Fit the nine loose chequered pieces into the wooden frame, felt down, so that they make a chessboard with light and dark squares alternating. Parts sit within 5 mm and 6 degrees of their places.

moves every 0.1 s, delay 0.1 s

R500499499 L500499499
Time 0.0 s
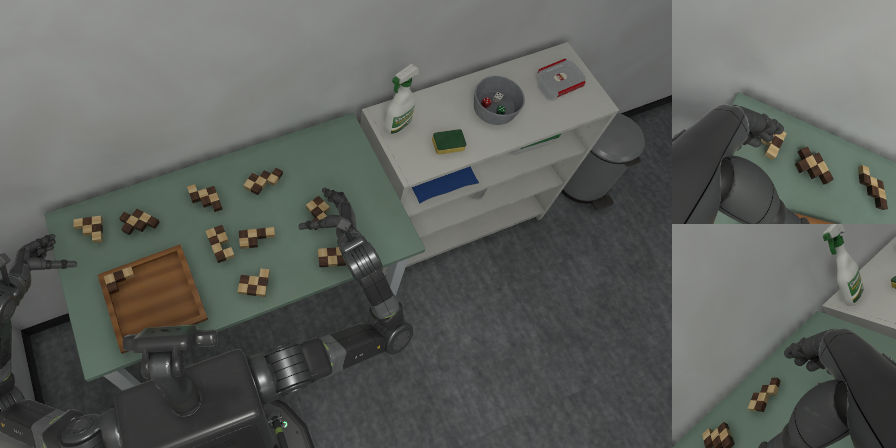C563 R501842436420545541549508587096t515488623i521606624m504606625r487607622l472604602e550892374 L344857411571548551568474431096t515512623i521394624m504394625r487393622l472396602e314890322

R500497499 L500497499
R500491498e502492497 L500491498e501492498
R500485497501500500500e504485493 L500484498501500500500e502485496
R501479497e504479491 L500478497e503479494
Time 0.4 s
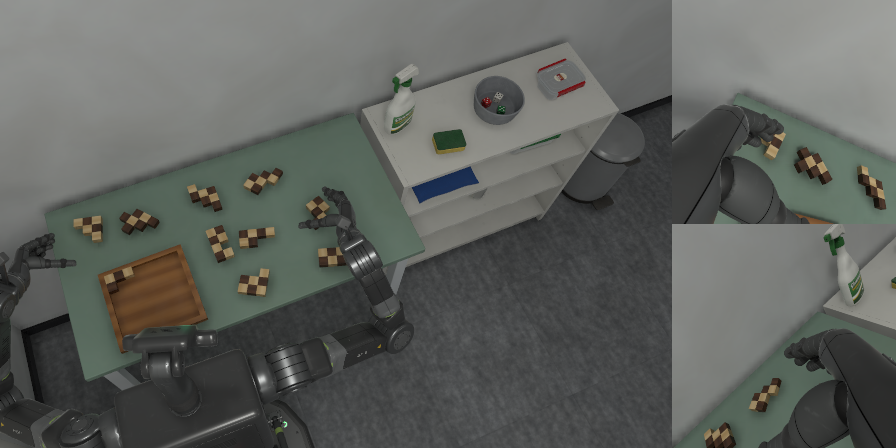C563 R501840436420544541549508587096t515488623i521606624m504606625r487607622l472604602e551890374 L344855411571548551568474431096t515512623i521394624m504394625r487393622l472396602e314889322

R501476497e505474492 L500476497e503475495
R500471498e507469494 L500472499e503472498
R499473499e506470494 L500474499e503474499
R499476500e504474494 L500476500e504476498
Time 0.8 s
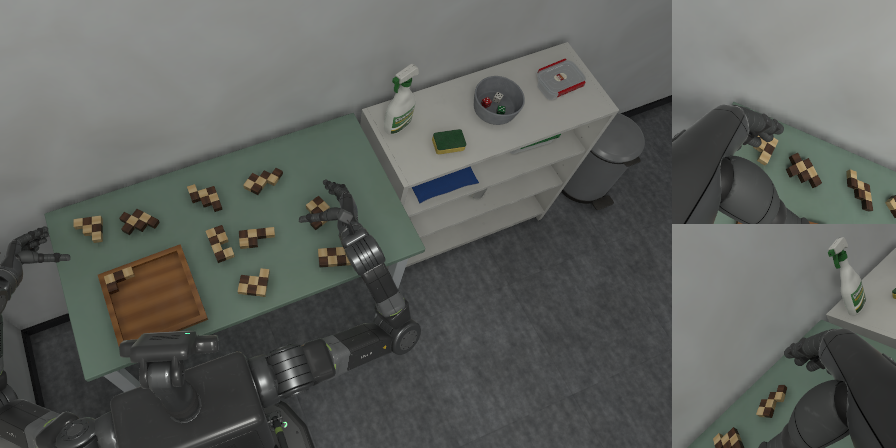C563 R501829435420544541549507587096t515488623i521606624m504606625r487607622l472604602e553879370 L345844411571548552567474431096t515512623i521394624m504394625r487393622l472396602e315878320

R500478500e503477494 L499479500e504477496
R500478499e503477494 L499479499e503477496
R499480499e503478494 L499480499e503478496
R499479500e503478495 L499480500e503478497
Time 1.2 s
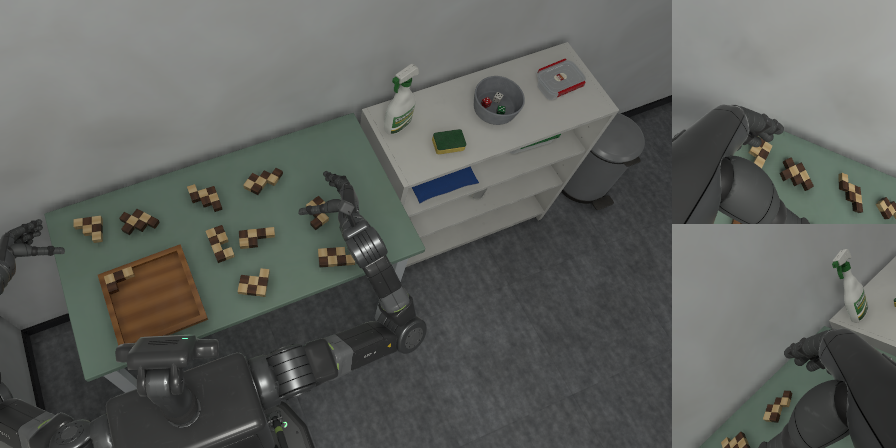C563 R501820435420544541549508587096t515488623i521606624m504606625r487607622l472604602e555868368 L345834411571548552568474431096t515512623i521394624m504394625r487393622l472396602e316868319

R499480500e502478495 L500481500e504479497
R499478500e503476495 L500479500e503478498
R499478500e503476496 L499478500e503477499
R500479500e503477496 L499480500e503479499
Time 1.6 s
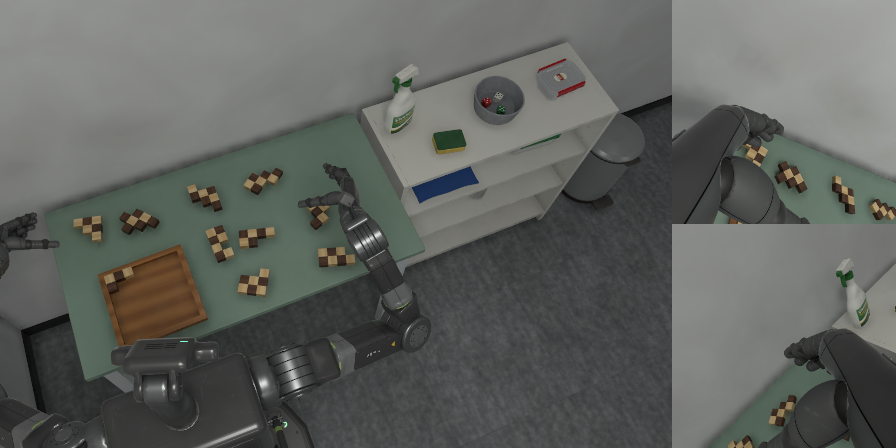C563 R501812435420544541549507587096t515488623i521606624m504606625r487607622l472604602e556858366 L345826411571548552568474431096t515512623i521394624m504394625r487393622l472396602e318858318

R499481500e502479496 L499481500e503480498
R499479500e502477496 L499480500e503479499
R499479500e502477496 L499480500e502479499
R499479500e503477496 L499480500e502479499
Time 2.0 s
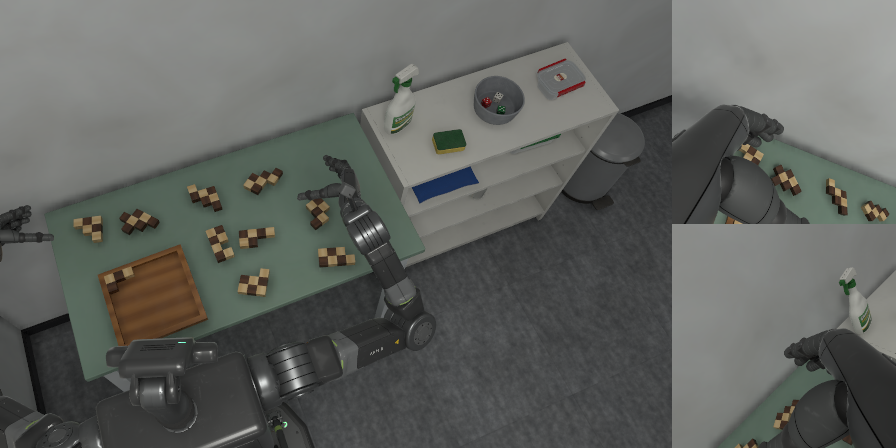C563 R501802436420544541549507587096t515488623i521606624m504606625r487607622l472604602e557846364 L345816411571548552568474431096t515512623i521394624m504394625r487393622l472396602e319847317

R499483500e501480496 L499483500499500500500e502481498
R499487500499500500500e500485495 L499488500e503484497
R499493500e500491497 L499494499
Re501497498
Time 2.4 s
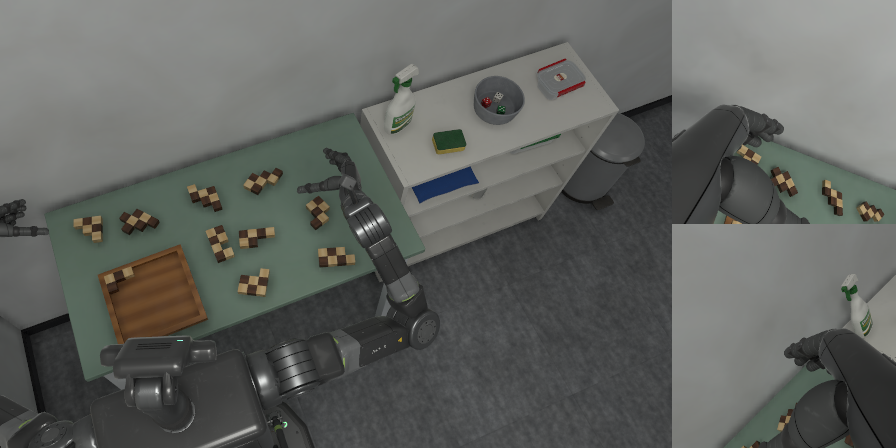C563 R501797436420544541549508587096t515488623i521606624m504606625r487607622l472604602e557840362 L344812411571548551568474431096t515512623i521394624m504394625r487393622l472396602e320841317

hold
hold
hold
hold
hold
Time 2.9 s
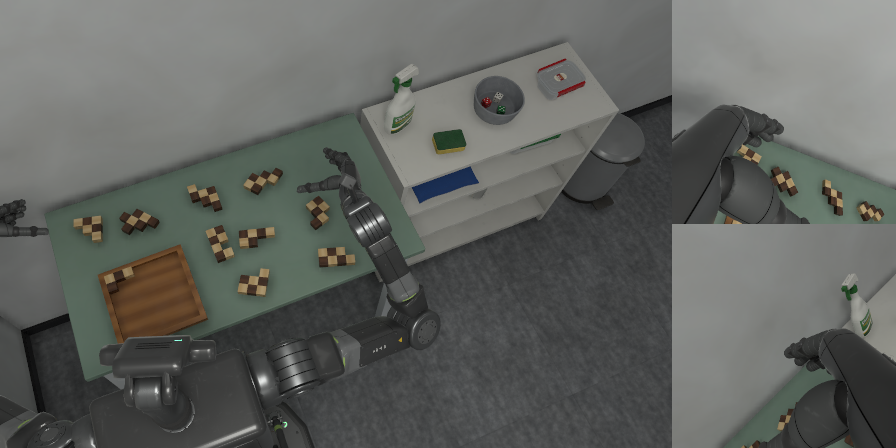C563 R501797436420544541549508587096t515488623i521606624m504606625r487607622l472604602e557839362 L344812411571548551568474431096t515512623i521394624m504394625r487393622l472396602e320841316

Li501500500r500511501l500502501
Li502500500m501500500r500542494l502524507
Li502500500m502500500r502564467l506554496
Lr503551448l507561468
Ll505539455
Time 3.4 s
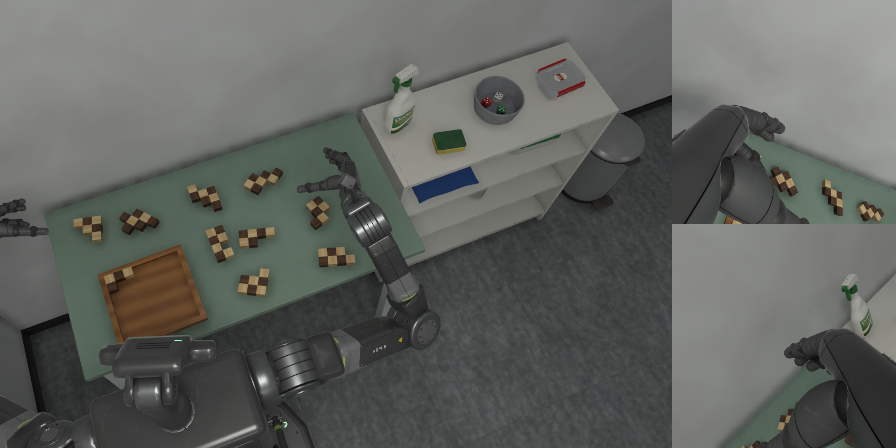C563 R501797436420544541549508587096t515488623i521606624m504606625r487607622l472604602e557839362 L344812411571548551568474431096t515512623i523395624m505394625r488450603l476437606e320841316

Lr501504479l501511465
Ll500499483
Lr500500495
B501497496
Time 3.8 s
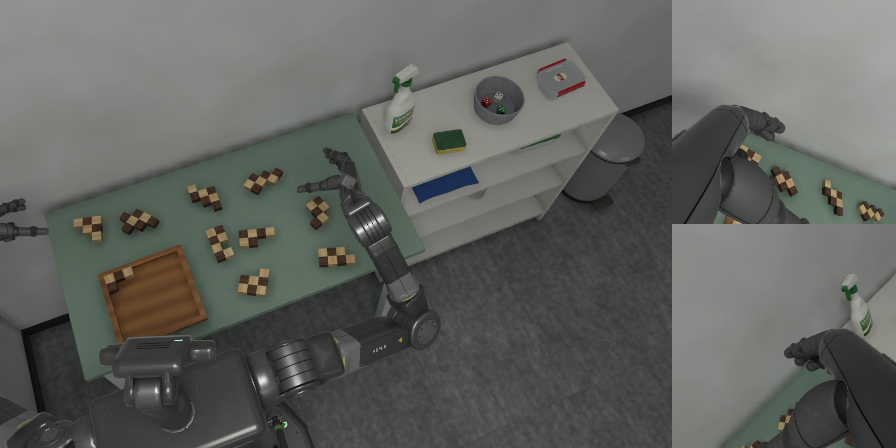C563 R501797436420544541549508587096t515488623i521606624m504606625r487607622l472604602e557839362 L344812411571548551568474431096t515512623i523394624m506394625r490461570l478461562e320841316

Lr500499497 B504489487
L501499501 B507479474
B510468461
B513459450
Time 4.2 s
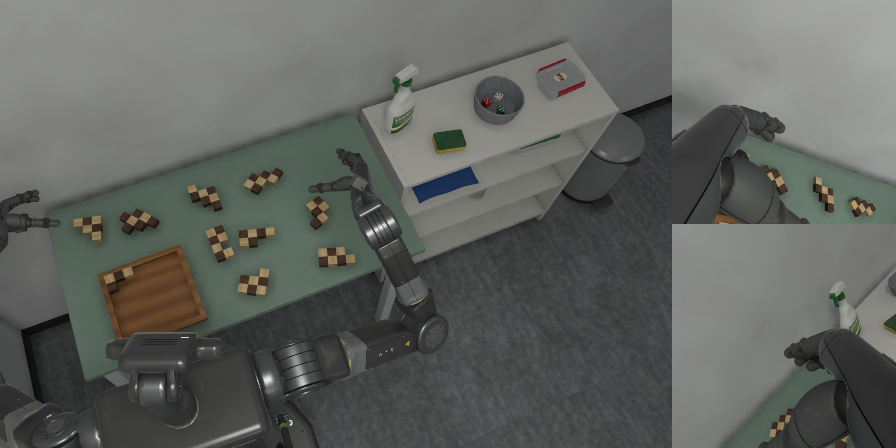C563 R511796436423545545554508584096t515488623i521606624m504606625r487607622l472604602e563839360 L354812419574548548564473428096t515512623i523394624m506394625r490460566l478461560e324841324

B515451441
B516445434
B517441429
B517439426
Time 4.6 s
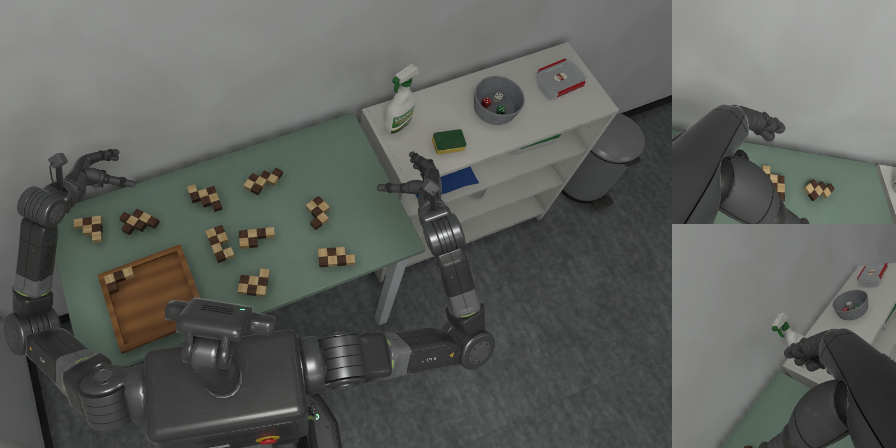C563 R559797434434545560570508571096t515488623i521606624m504606625r487607622l472604602e595839348 L402812451582548531547473416096t515512623i523394624m506394625r490460566l478461560e354841365

B517439427
B517441429
B516446434
B514452442
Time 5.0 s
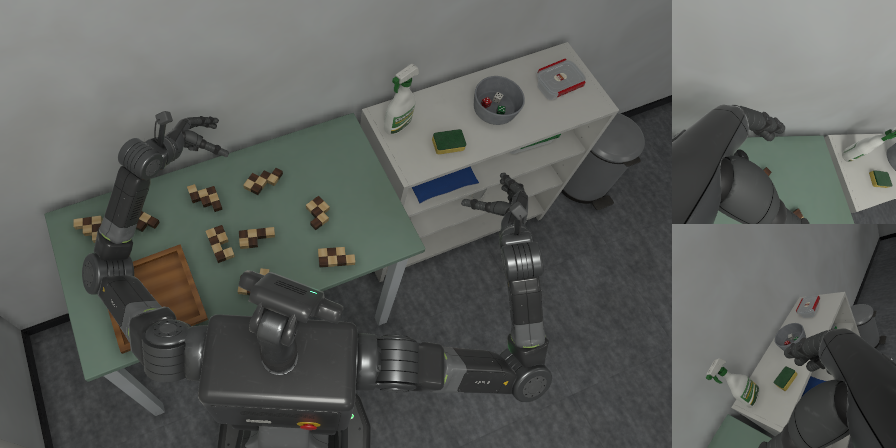C563 R601797423446544571582509557096t515488623i521606624m504606625r487607622l472604602e616839334 L449812469586548515531473409096t515512623i523394624m506394625r490460566l478461560e381841390

B512460452
B509469463
B506480475
B503491488
